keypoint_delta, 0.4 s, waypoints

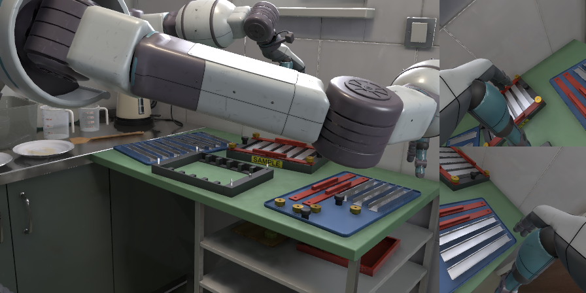R 515 353 1141, -7 100 -1, 29 3 96, 119, tips 21 -14 152, 30 130 154, 6 130 155. L 211 235 1385, 0 100 0, -71 0 -71, 119, tips 21 13 152, 30 -130 154, 6 -130 154. Base. Camera 477, 1 27 96, 100 -2 0

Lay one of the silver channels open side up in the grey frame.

R461496570573492477446508483t500500500i500500500m500500500 L500499500500501500500501500 B500500500
